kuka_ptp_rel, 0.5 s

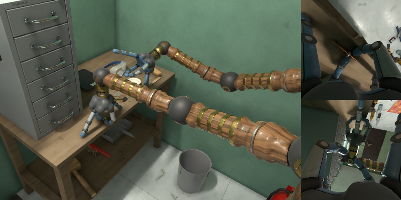R joints 25 53 -37 61 95 -78 -127, 900 -87 200, 19 92 -33, -80 34 49, 34, tips 0 -27 163, 146 0 158, 0 27 163, -146 0 158. L joints -23 67 50 36 -45 -89 -3, 910 101 3, 3 0 -100, -100 0 -3, 22, tips 0 21 162, 139 0 163, 0 -20 163, -141 0 162. Torso joints 266. Camera 240 758 860, 41 -68 -60, -82 -56 8

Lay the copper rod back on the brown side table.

R: PTP_REL {A1 0.02, A2 -0.02, A3 0.00, A4 0.05, A5 -0.01, A6 0.00, A7 0.01}
L: PTP_REL {A1 -0.74, A2 0.09, A3 -0.21, A4 2.23, A5 0.10, A6 -1.74, A7 -0.73}
L: GRIP(24.4)
L: SET_thumb({thumb_x 0.0, thumb_y -0.1, thumb_z 1.0})
L: SET_index({index_x 2.8, index_y 0.0, index_z -1.8})
L: SET_ring({ring_x -2.4, ring_y 0.0, ring_z -2.7})
